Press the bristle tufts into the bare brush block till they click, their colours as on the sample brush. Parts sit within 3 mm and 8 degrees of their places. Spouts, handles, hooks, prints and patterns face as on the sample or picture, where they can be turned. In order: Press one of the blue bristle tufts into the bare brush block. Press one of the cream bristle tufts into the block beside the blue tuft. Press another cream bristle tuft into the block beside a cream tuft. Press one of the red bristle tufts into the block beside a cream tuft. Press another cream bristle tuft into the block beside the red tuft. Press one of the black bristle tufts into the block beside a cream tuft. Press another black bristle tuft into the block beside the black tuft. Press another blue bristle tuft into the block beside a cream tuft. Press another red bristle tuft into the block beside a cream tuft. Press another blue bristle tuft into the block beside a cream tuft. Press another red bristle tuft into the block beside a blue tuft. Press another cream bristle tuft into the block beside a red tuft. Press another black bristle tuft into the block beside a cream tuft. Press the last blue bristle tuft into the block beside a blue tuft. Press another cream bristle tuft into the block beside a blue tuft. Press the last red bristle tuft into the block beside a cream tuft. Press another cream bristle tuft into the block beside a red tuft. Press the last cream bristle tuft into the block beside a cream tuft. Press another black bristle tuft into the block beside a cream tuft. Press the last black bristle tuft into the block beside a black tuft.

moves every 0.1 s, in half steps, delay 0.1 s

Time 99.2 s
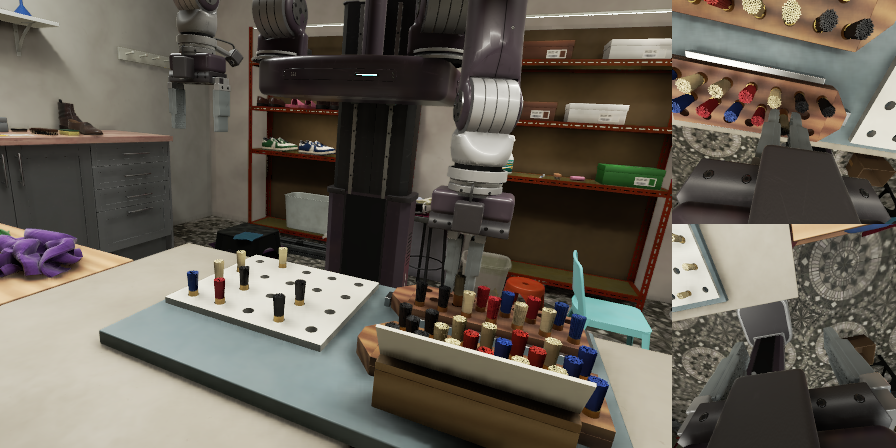C515 R435506443500600500409500542094e442381457 L546552371500600500409500541013e547427392

L500508503
hold
L501500502
hold
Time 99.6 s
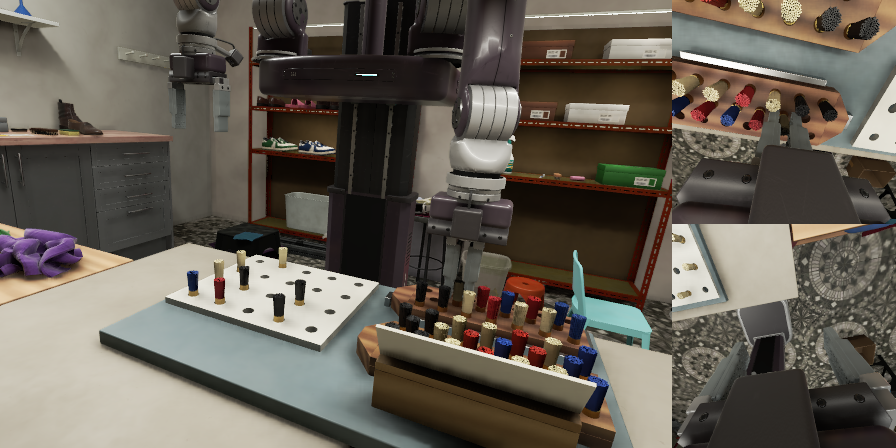C515 R435506443500600500409500542094e442381457 L546553371500600500409500541013e547428392

hold
L500498503500500500510
L500498503500500500506
hold
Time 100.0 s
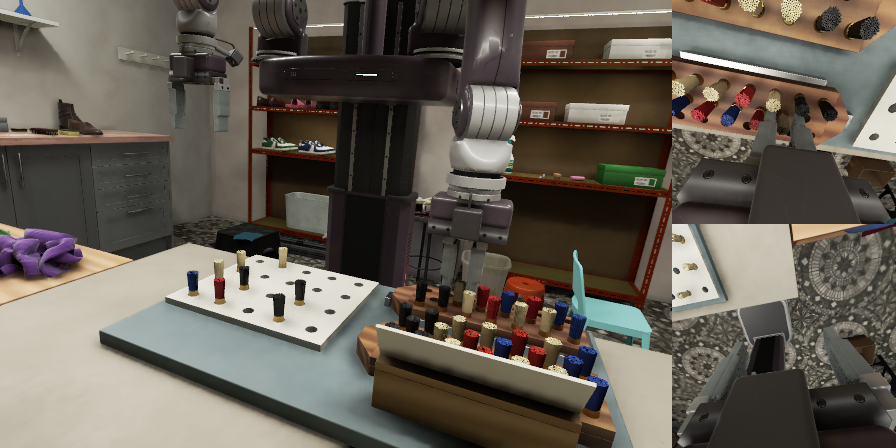C515 R435506443500600500409500542094e442381457 L546553372500600500409500541024e547428392

hold
L501484502
L501456502
L501448502
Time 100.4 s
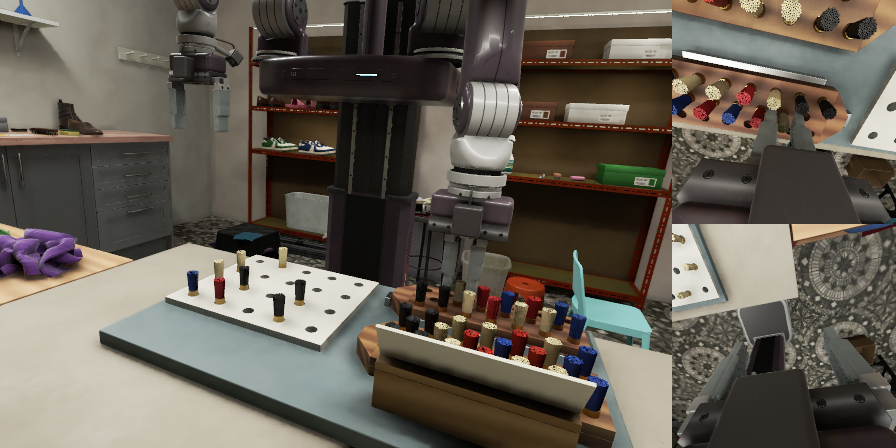C515 R435506443500600500409500542094e442381457 L546551371500600500409500541019e547428392

L501466502
L500490503500500500481
hold
L501504502
